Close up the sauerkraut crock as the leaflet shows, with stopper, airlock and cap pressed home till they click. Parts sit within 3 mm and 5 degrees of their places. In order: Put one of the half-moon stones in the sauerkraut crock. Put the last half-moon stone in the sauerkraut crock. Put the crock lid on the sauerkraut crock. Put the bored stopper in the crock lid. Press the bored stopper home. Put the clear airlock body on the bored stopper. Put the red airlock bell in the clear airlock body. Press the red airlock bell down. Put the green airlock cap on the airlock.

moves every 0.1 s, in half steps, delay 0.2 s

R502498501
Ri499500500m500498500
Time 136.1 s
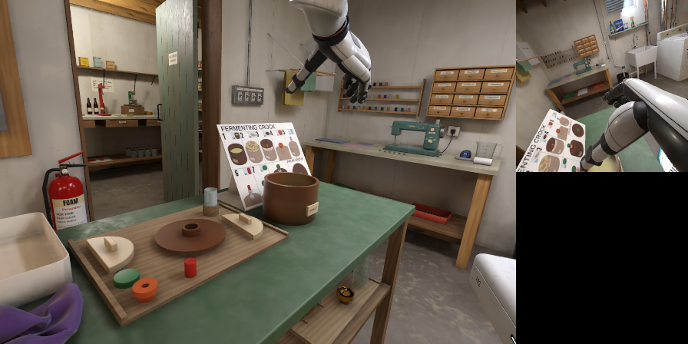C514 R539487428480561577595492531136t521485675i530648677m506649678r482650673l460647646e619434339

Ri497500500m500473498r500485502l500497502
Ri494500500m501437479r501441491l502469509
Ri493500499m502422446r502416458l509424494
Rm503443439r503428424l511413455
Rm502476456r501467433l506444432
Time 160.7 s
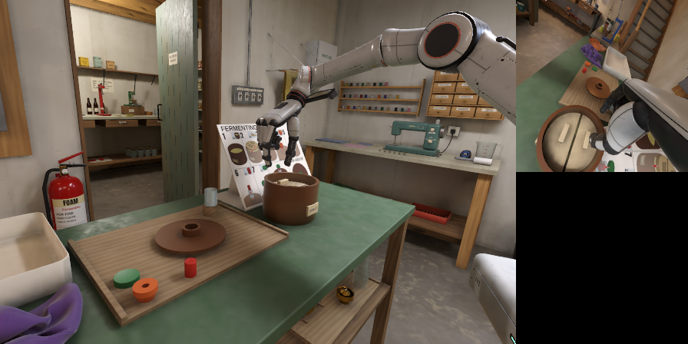C514 R515540448500599489419494441034t521528677i522605678m509562604r486557589l469557581e595466393

R455502458483530501500r500500503l500499502
R455510458483532501500
R455512458482532503500
R458514461484530503500l501500500
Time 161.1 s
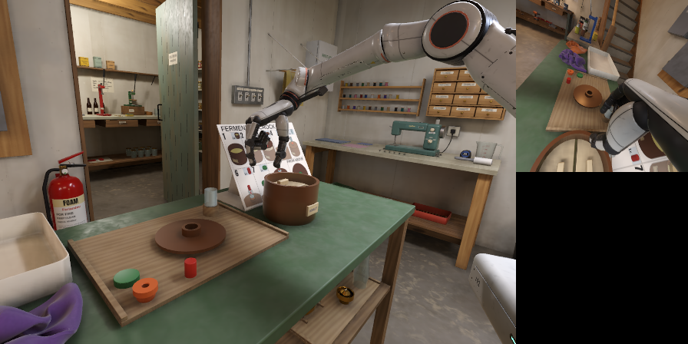C514 R504539438498597475408488463034t521528677i521605678m509561605r486557593l469556584e595462389

R460516462485532501500l501500500
R460518462483532501500
R460522462483532501500
R460524462485532501500
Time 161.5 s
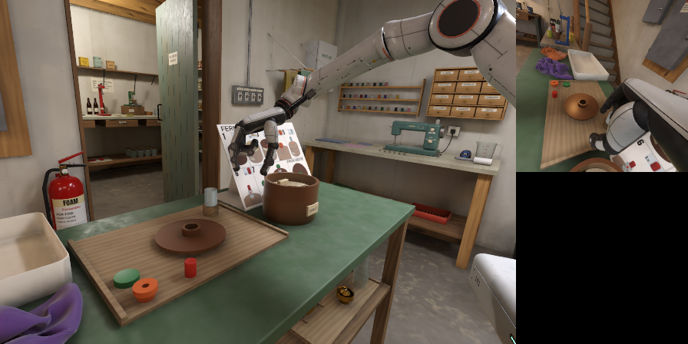C514 R494542429491593464402485487034t521528677i521605678m509561605r486557594l470556584e594459385

R462524462485532501500
R462526461483532501500
R462528462485532501500
R462530461485534501500
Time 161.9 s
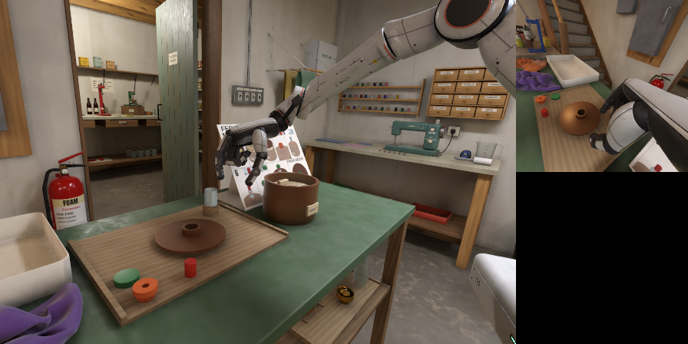C514 R485548420482587454402486513034t521528677i521605678m509561605r486557594l470556585e593456380

R462532461484532499500
R462534461484532499500
R460538460483532501500
R461542458485532501500
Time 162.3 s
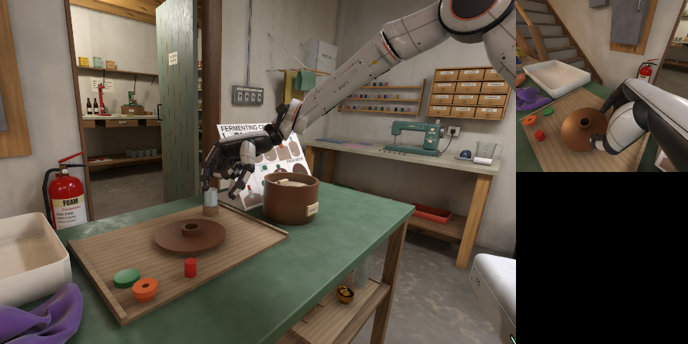C514 R475554412471581448408491537034t521528677i521605678m509561605r486557594l470556585e591455376

R463544459485532500500
R467544464485528500500
R476546471490524499500
R485542482496514501500
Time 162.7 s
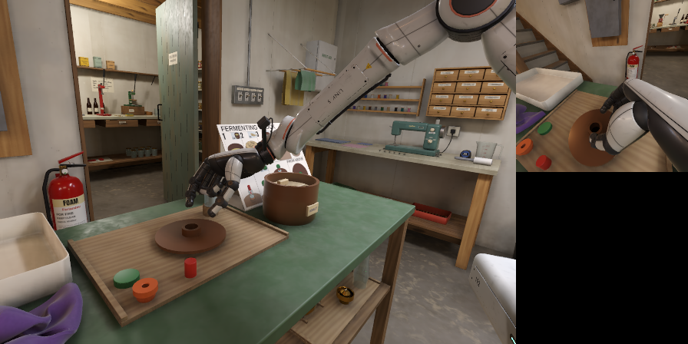C514 R466562403459574446419498558034t521528677i521605678m509561605r486557594l470556585e587455372

R493534489
R499528496
R503522499500500500500
R503510499
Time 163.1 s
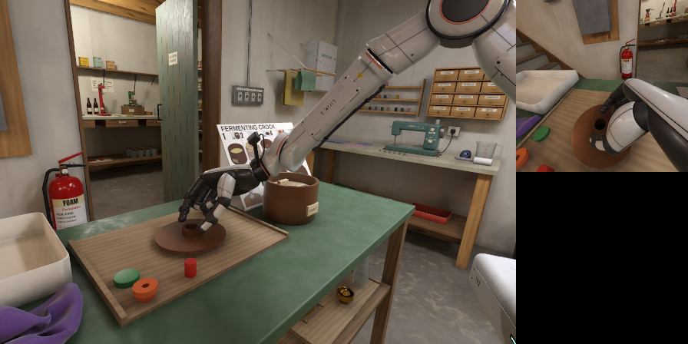C514 R463570400455572447424500565034t521528677i521605678m509561605r486557594l470556585e582458371

hold
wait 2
R501500503t500506500i500495500
R501500504
Ri500495500
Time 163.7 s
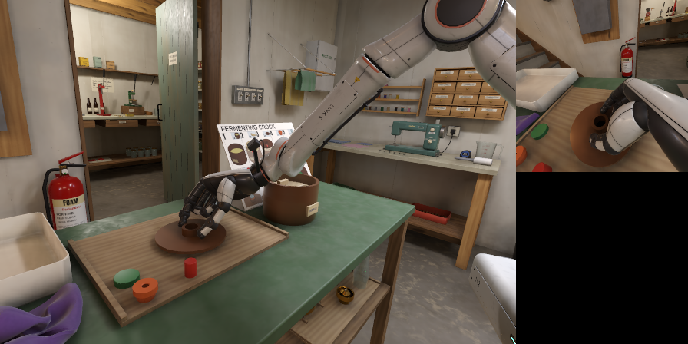C514 R463573399455572447424500565034t521528677i521605678m509561605r486557594l470556585e581459372

Rt500504500i500495500
Rt500504500i500495500
Rt500499500i500495500
Rt500503499i500497499
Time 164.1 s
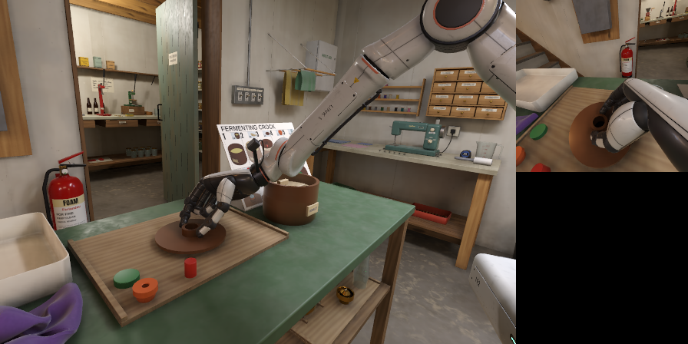C514 R463574400455572447424500565026t521534677i522600678m509561605r486557594l470556585e581460372

Rt501510498i501491498m500500497r500500497l500500498
Rt501517496i501485496m500499495r500500496l501500496
Rt501518496i502483496r500500496
Ri502483496m500500495r500500496l501501496
R500494500m500500495r500500496l501501496
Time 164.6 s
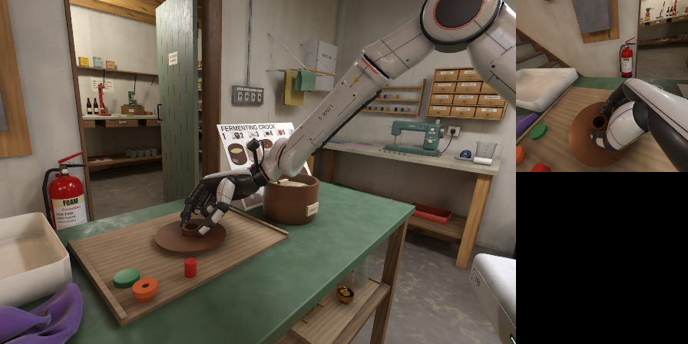C514 R463574400455572447424500565022t521536676i522598678m509561602r486557591l470556582e581460372

R502480501r500501496
R504462501m500500496r500501496l500501497
R513438506500504500500t503517496m500500496r500501496l500501497
R525420514500508500500
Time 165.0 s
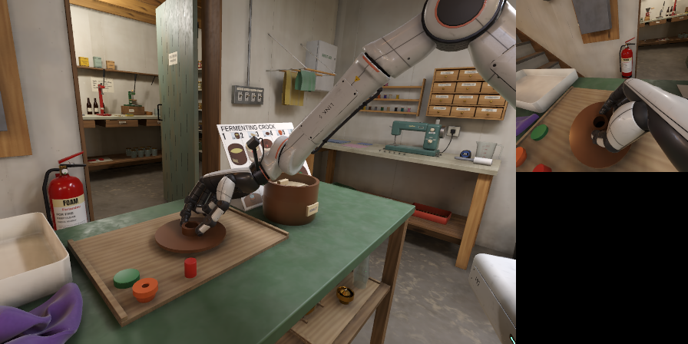C514 R462573400455572447424500565022t520536676i522597678m509561597r486557586l470557578e582459372

R542416526502510501500m500501496r499501496l500501497
R557422537500512500500
R569432546498514499500
R574444549500514500500m500502498r500502499l500501499
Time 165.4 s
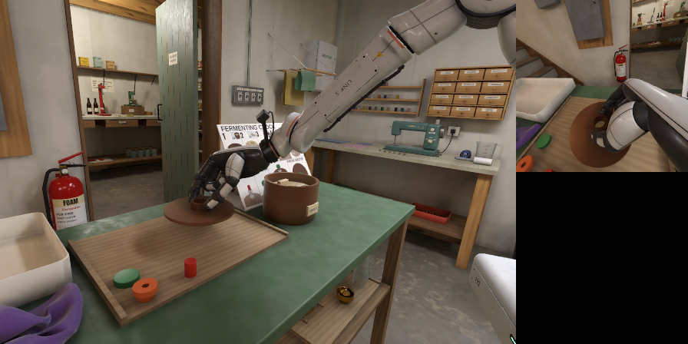C514 R469556405451572451429500570022t521536676i521597678m509562591r486558581l470558574e590451367

R580454551501514498500
R582460552499514497500
R585466555500514500500t503517496r499502499
R585474557500514500500
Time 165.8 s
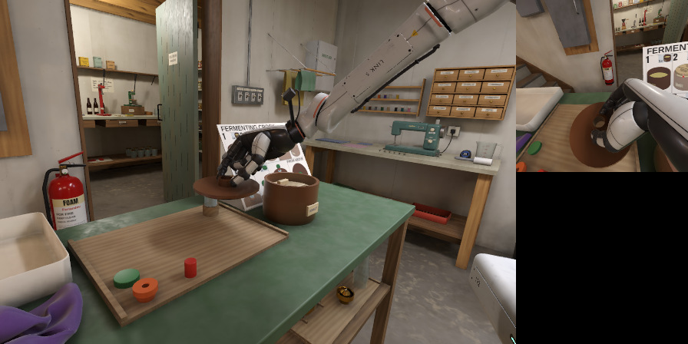C514 R484544416446572457437500578023t521536676i521597678m509564589r486560580l469560573e603443363

R587478557501516498500
R587482557501516498500
R588486558500514500500
R587492555498514499500
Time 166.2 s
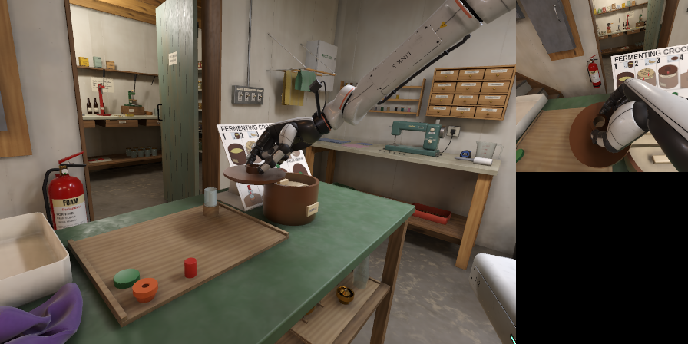C514 R502539429441572464447500585023t521536676i521597678m509564589r485561579l469560572e613439359

R585500555499514497500
R576506550501512498500
R564514542500508500500
R549518531500506500500
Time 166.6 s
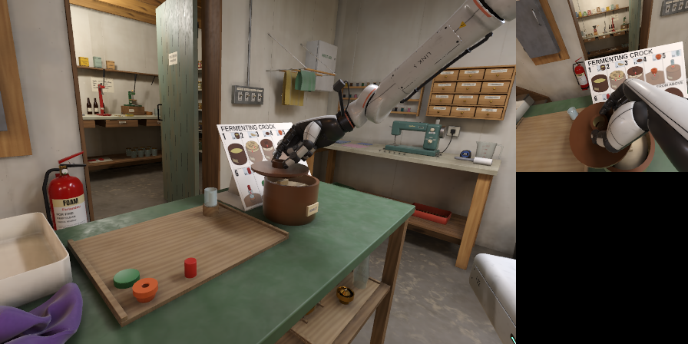C514 R520539442437572470457500590023t521536676i521597678m509564589r485561579l469560572e619437358

R526520517501504498500
R512518508
R504510501
hold
